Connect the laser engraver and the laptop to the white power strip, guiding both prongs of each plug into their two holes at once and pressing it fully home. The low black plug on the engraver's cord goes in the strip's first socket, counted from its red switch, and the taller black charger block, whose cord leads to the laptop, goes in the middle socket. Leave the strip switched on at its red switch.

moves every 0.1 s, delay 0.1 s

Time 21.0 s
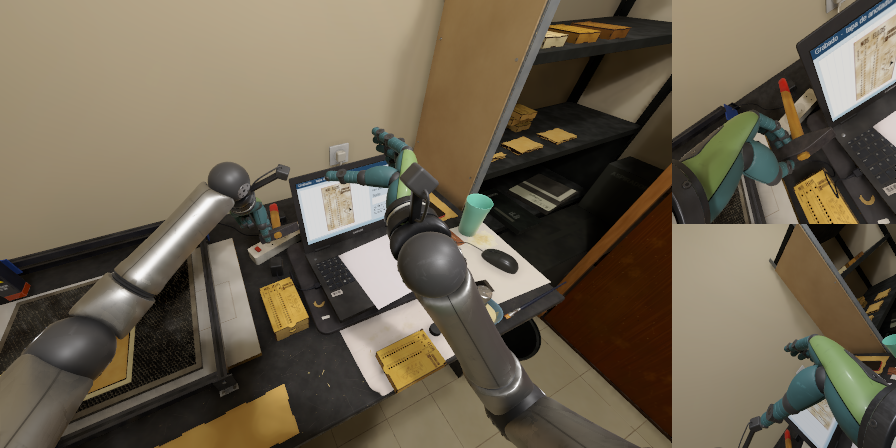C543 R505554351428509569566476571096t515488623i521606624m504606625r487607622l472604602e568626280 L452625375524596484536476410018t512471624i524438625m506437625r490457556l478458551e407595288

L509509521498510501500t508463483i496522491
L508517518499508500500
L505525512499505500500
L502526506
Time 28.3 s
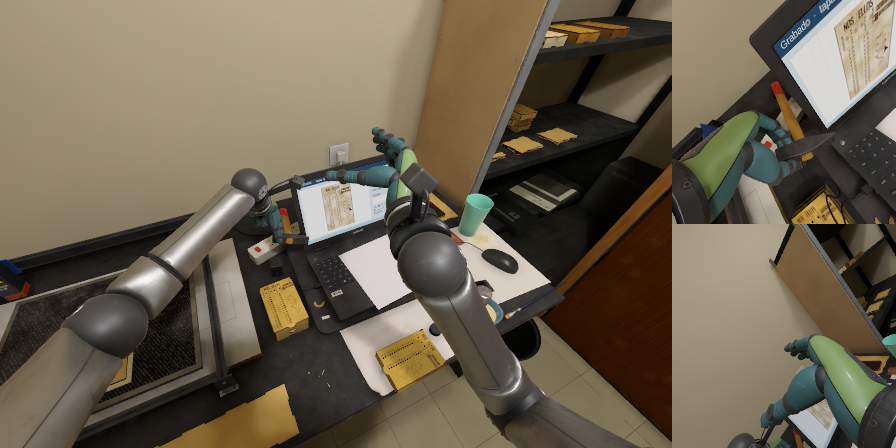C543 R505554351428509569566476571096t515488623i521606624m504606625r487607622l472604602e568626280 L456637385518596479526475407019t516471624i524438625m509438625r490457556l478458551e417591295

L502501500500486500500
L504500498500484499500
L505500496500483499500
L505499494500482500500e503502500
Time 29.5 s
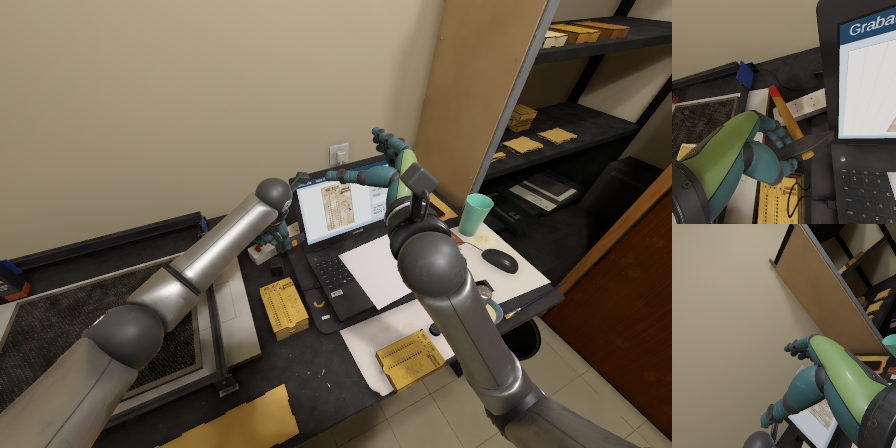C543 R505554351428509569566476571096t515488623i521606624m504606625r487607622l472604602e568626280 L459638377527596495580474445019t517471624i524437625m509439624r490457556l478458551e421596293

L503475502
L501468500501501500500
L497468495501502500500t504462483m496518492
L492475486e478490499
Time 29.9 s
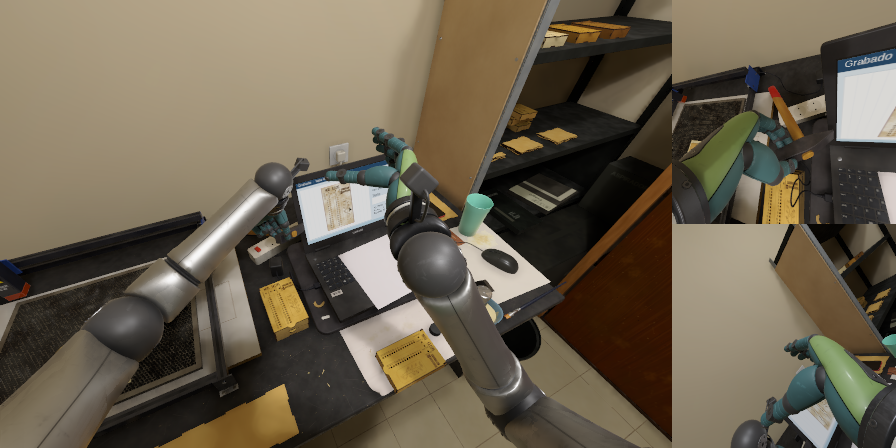C543 R505554351428509569566476571096t515488623i521606624m504606625r487607622l472604602e568626280 L460627377527596496580475446019t517471624i524437625m508439624r490457556l478458551e422593295

L489483477500502501500e470494494
L487489471501503501500t503462483m501515493e470502488
L487494469e473508484
L487496470500502500500
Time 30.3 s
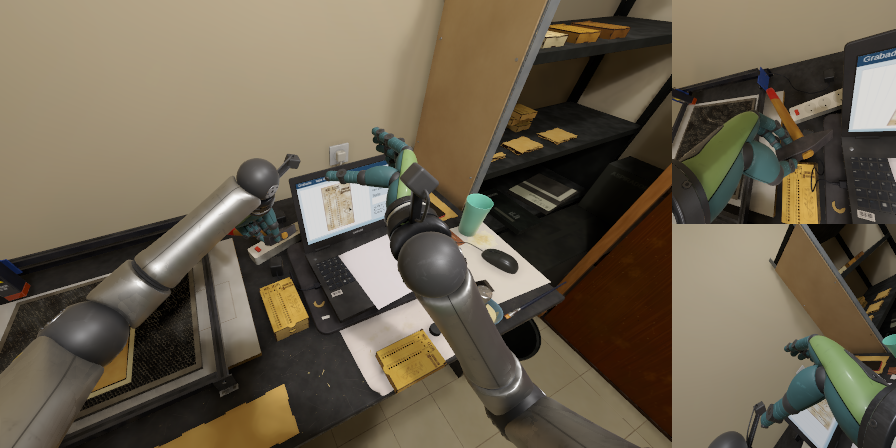C543 R505554351428508569566476571096t515488623i521606624m504606625r487607622l472604602e568626280 L455621367526596496579476443018t518471624i524437625m504440625r490457556l478458551e411591292

L487496470500502500500
L488495470501502501500t501462482m501515492
L488495470501502501500
L489495473501502500500e476498486
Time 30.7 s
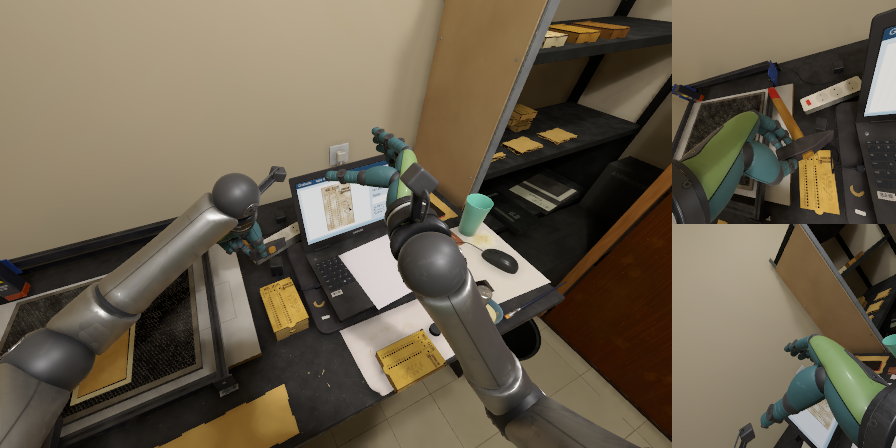C543 R505554351428508569566476571096t515488623i521606624m504606625r487607622l472604602e568626280 L450619354525597496578477441018t517471624i524437625m506439625r490457556l478458551e401595285

L491496479500502500500e477491490
L494497488t503463483m499518491e486492495
Le495497499
hold
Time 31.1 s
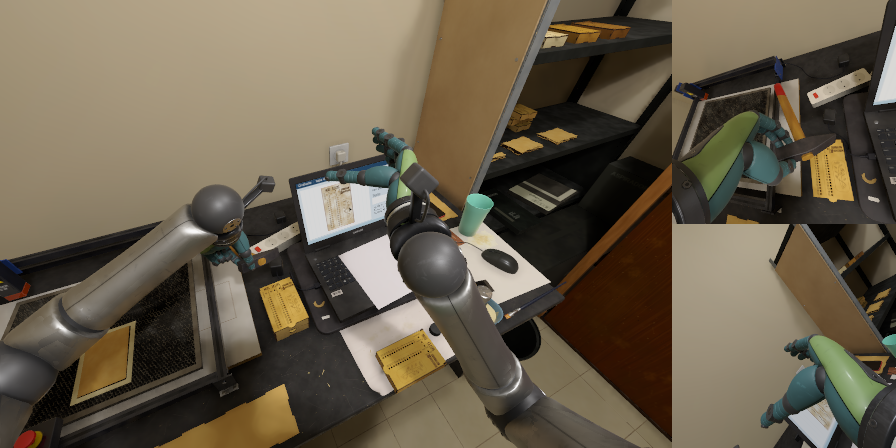C543 R505554351428509569566476571096t515488623i521606624m504606625r487607622l472604602e568626280 L446618346525597496576478440018t515471624i525437625m507438625r490457556l478458551e392593280

hold
hold
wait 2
L501499507500503500500
L501499515500507499500
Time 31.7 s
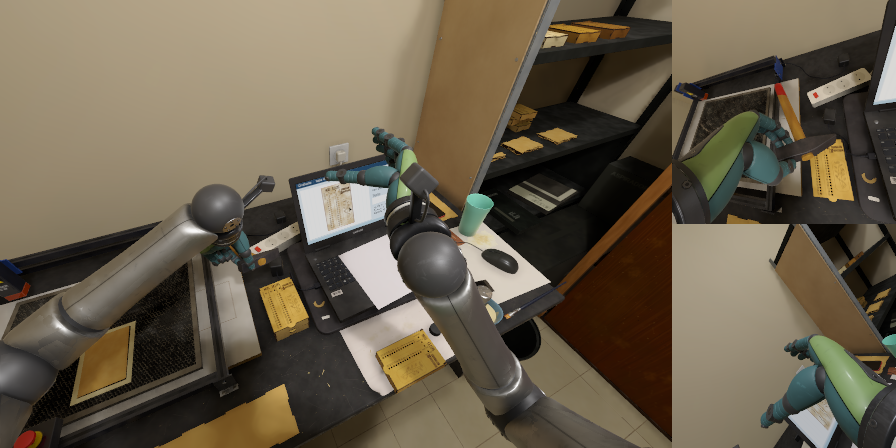C543 R505554351428509569566476571096t515488623i521606624m504606625r487607622l472604602e568626280 L446618346525597495576477440018t515471624i525437625m507438625r490457556l478458551e392593280

L501499522499511498500
L501499527498513498500
L502499532498516498500
L502500535498517497500
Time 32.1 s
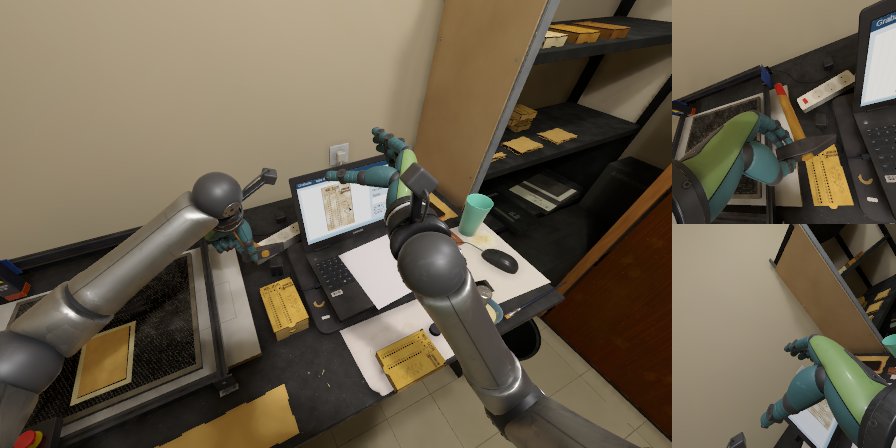C543 R505554351428509569566476571096t515488623i521606624m504606625r487607622l472604602e568626280 L447618355526596489566474430018t515471624i525437625m507438625r490457556l478458551e394591283

L502500536498517497500
L502499536498517497500
L502499536499518497500
L502499536499518497500
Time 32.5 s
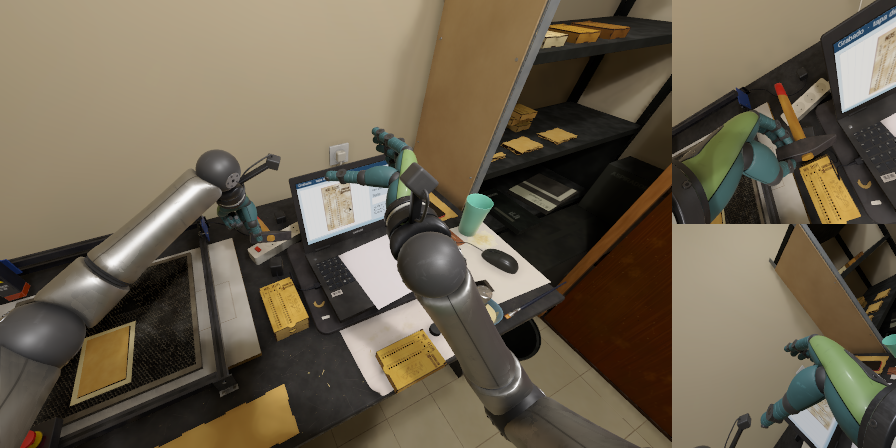C543 R505554351428509569566476571096t515488623i521606624m504606625r487607622l472604602e568626280 L448619370526594477544468416018t515471624i525437625m507438625r490457556l478458551e401586290

L502499534498516497500
L502499530498514498500
L502499524499512498500
L501499517500509499500
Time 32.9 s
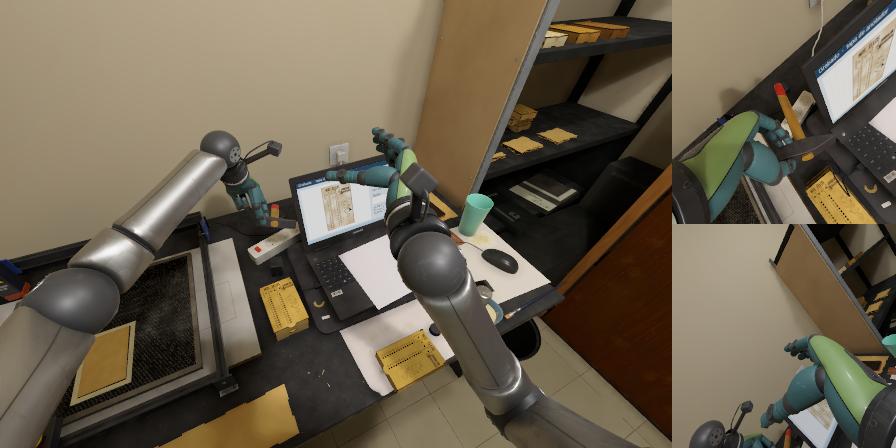C543 R505554351428509569566476571096t515488623i521606624m504606625r487607622l472604602e568626280 L448619384523592467521463410018t515471624i525437625m507438625r490457556l478458551e412578298

L500499510
hold
L500499500501500499500
Lt502463483
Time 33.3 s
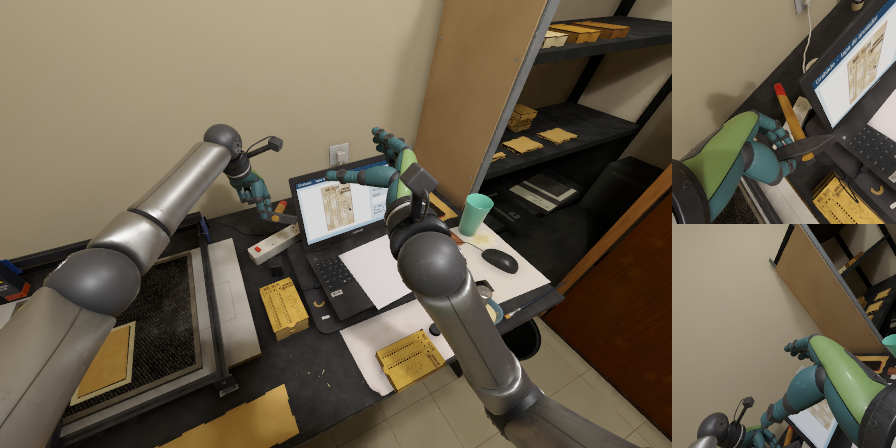C543 R505554351428509569566476571096t515488623i521606624m504606625r487607622l472604602e568626280 L449619389521591465513462409018t515471624i525437625m507438625r490457556l478458551e418574301

hold
hold
hold
L509505501500501500500
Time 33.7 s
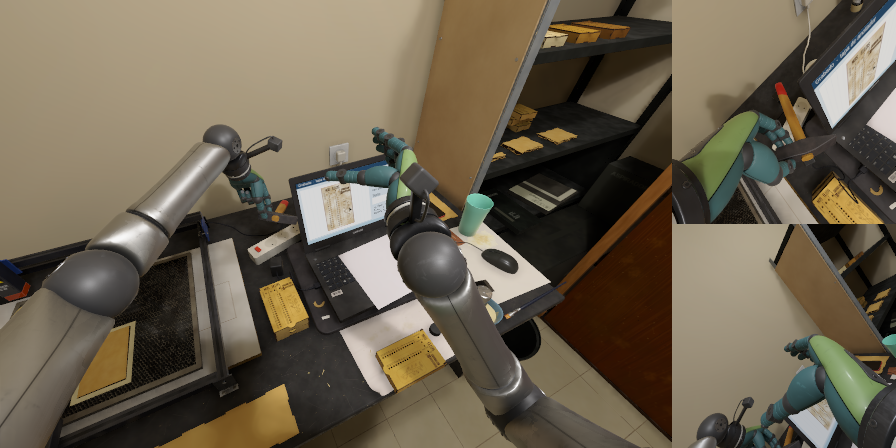C543 R505554351428509569566476571096t515488623i521606624m504606625r487607622l472604602e568626280 L449619388522591465513462408018t515471624i525437625m507438625r490457556l478458551e418575301

L518513502
L516520502500501500500
L507524501
L501523501
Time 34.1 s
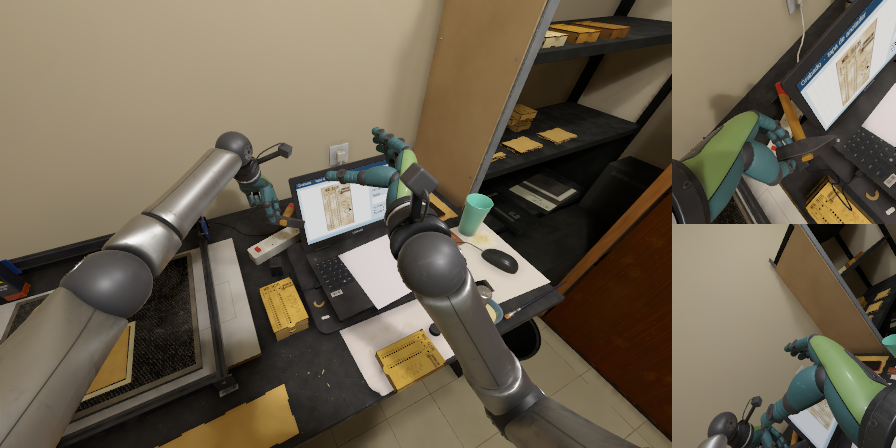C543 R505554351428509569566476571096t515488623i521606624m504606625r487607622l472604602e568626280 L454625389521591465512462408018t514471624i525437625m507438625r490457556l478458551e422576302

L500519501
L500510500
hold
L500498500
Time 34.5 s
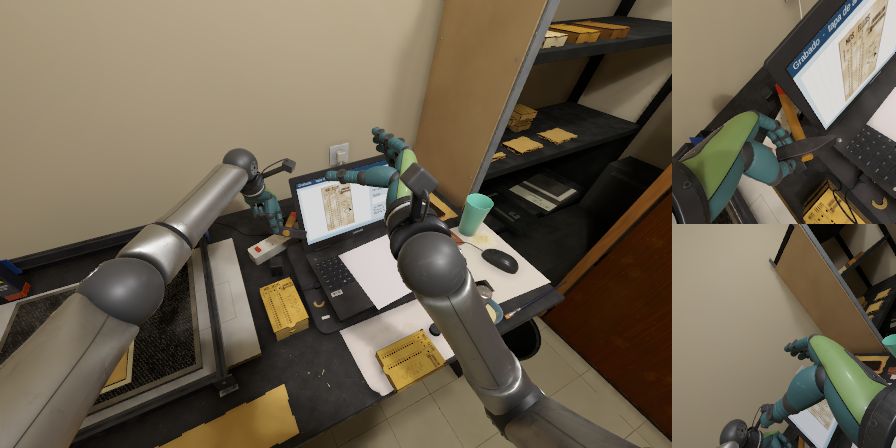C543 R505554351428509569566476571096t515488623i521606624m504606625r487607622l472604602e568626280 L454633389521591464512462408018t514471624i525437625m507438625r490457556l478458551e425579301

hold
hold
hold
hold
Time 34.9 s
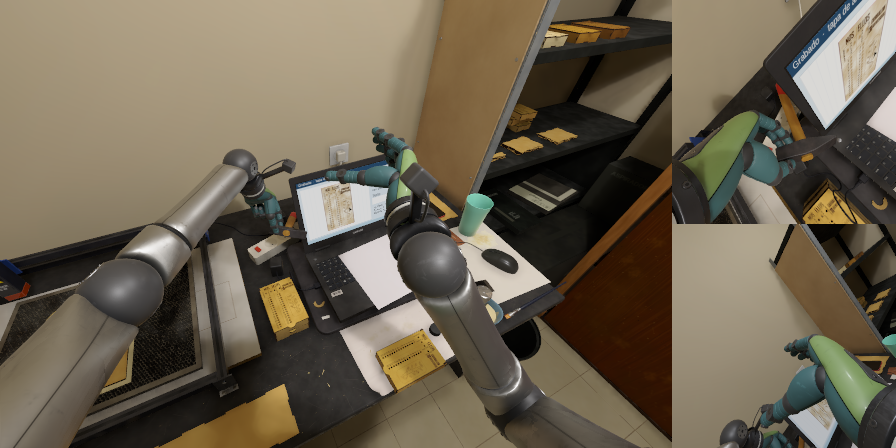C543 R505554351428509569566476571096t515488623i521606624m504606625r487607622l472604602e568626280 L454633389521591465512462408018t514471624i525437625m507438625r490457556l478458551e424579301

L501501500501498499500e495500499
L501502498502495499500
L500503496503492500500
L500503495502490500500
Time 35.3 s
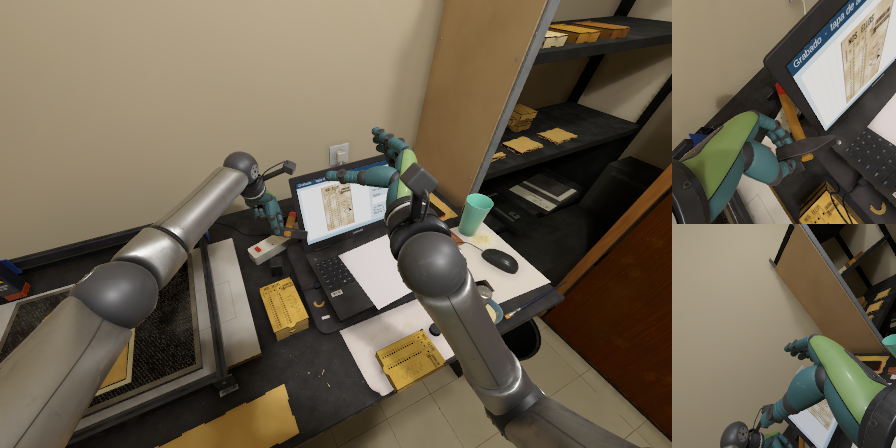C543 R505554351428509569566476571096t515488623i521606624m504606625r487607622l472604602e568626280 L455634389523592468516464408018t514471624i525437625m507438625r490457556l478458551e422580301

L499502494501489500500
L498499494501489500500
L497499493500491500500t505464484
L497499494500493500500
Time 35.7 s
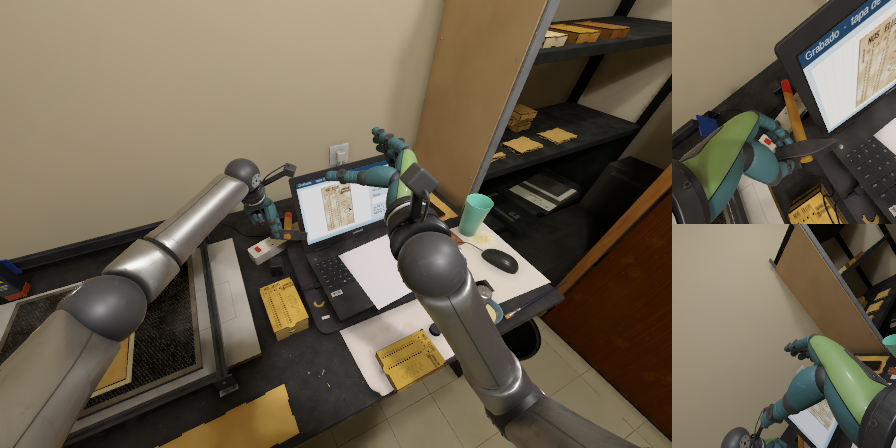C543 R505554351428509569566476571096t515488623i521606624m504606625r487607622l472604602e568626280 L454635386527592473531465412018t512470624i525438625m507437626r490457556l478458551e418584298

hold
Lt508464484m498520490
hold
hold
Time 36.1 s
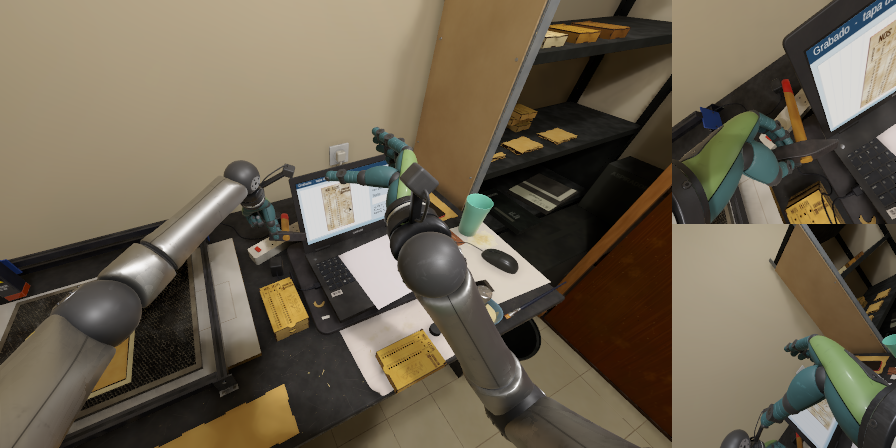C543 R505554351428509569566476571096t515488623i521606624m504606625r487607622l472604602e568626280 L454635385528592474535465413018t512471624i525438625m507437625r490457556l478458551e416585297

hold
hold
hold
hold
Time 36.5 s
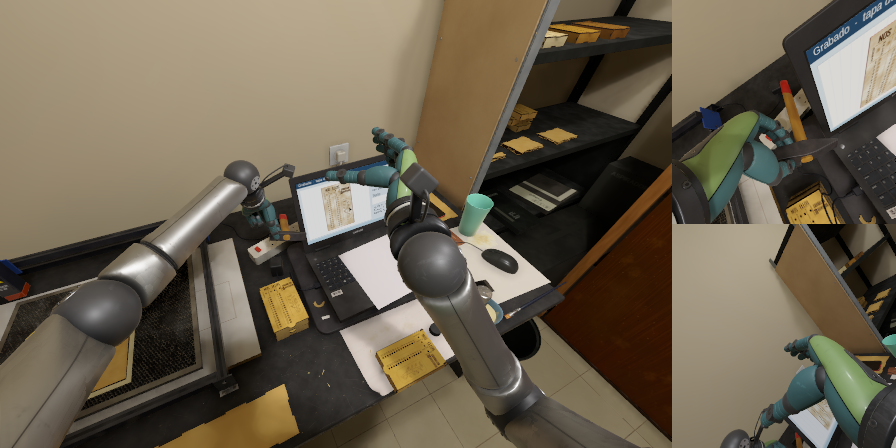C543 R505554351428509569566476571096t515488623i521606624m504606625r487607622l472604602e568626280 L454635385528592474535465413018t514471624i525438625m508437625r490457556l478458551e416585297

L495498501500498502500
L491498500500497504500
L492498497500494503500
L494498494500491501500
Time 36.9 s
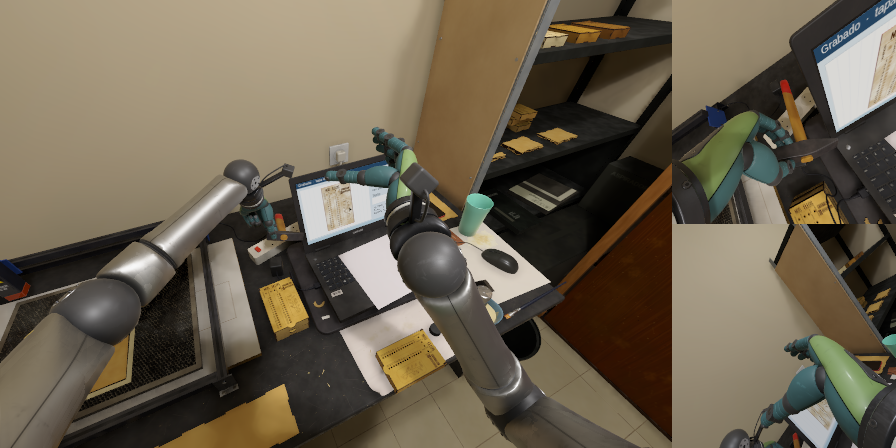C543 R505554351428509569566476571096t515488623i521606624m504606625r487607622l472604602e568626280 L451635385525593475539466414018t514471624i525438625m508437625r490457556l478458551e416585297

L495499494500491500500
L497499494500493500500
L499499497500496500500t508463484m497520490
hold
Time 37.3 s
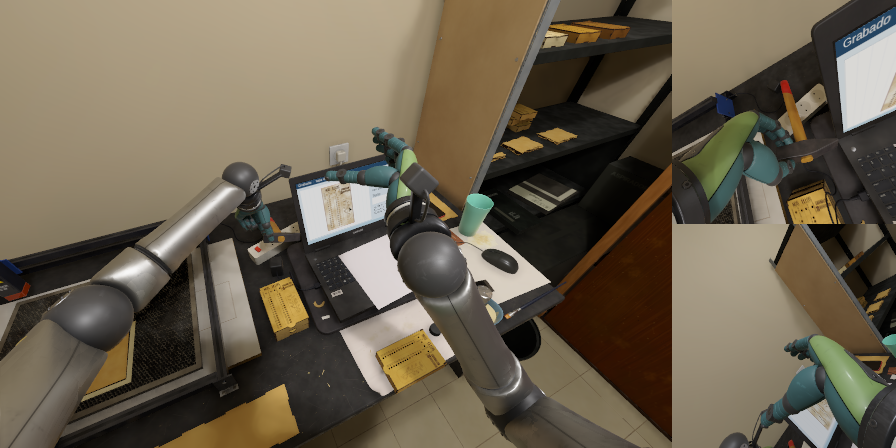C543 R505554351428509569566476571096t515488623i521606624m504606625r487607622l472604602e568626280 L450635383528593478549466420018t514471624i525438625m507437625r490457556l478458551e413586295

hold
L500498500
Lt505462482i496521491m503516492
hold
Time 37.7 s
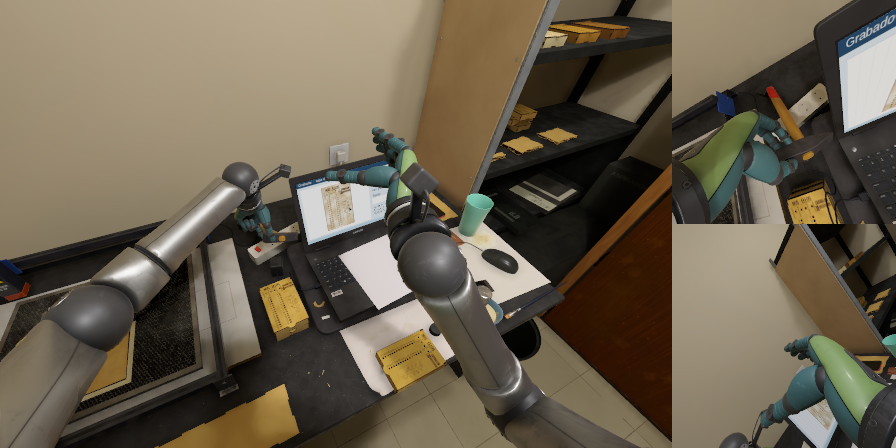C543 R505554351428509569566476571096t515488623i521606624m504606625r487607622l472604602e568626280 L450635383528593477550466420018t517472624i524437625m503440624r490457556l478458551e413586295

Lt502462483m501515493
hold
L500497500
L501486499
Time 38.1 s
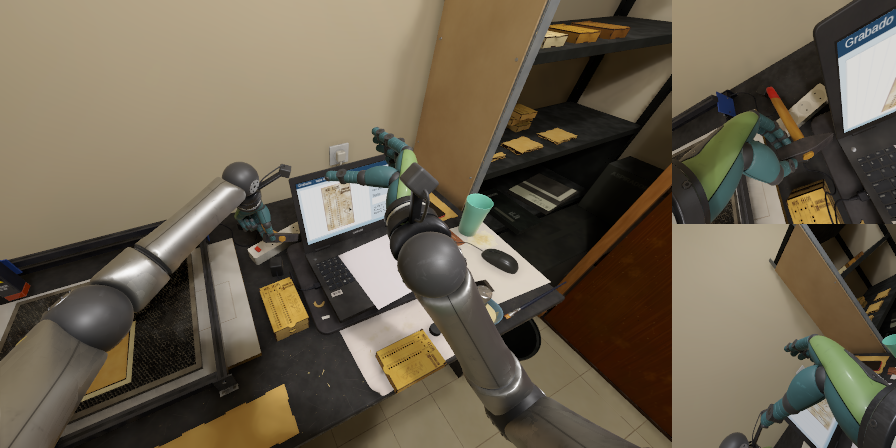C543 R505554351428509569566476571096t515488623i521606624m504606625r487607622l472604602e568626280 L450635383528593478549466420018t518471624i521437625m504440625r490457556l478458551e413586295

L502475500t500463483
L499474503501498498500
L495479507501496496500
L488485512501493493500
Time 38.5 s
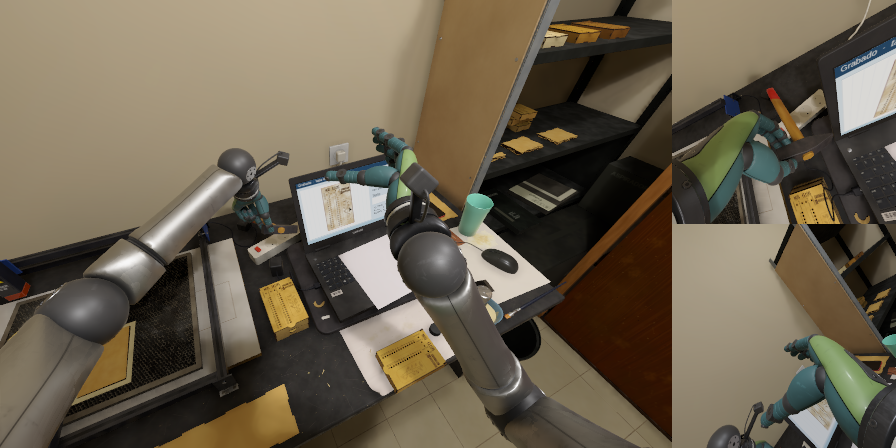C543 R505554351428509569566476571096t515488623i521606624m504606625r487607622l472604602e568626280 L450626383530593479550466421018t517471624i521437625m504439625r490457556l478458551e412584296

L484491516502492491500t499463483
L480495520502491490500
L478495522503489489500
L479495521503489489500
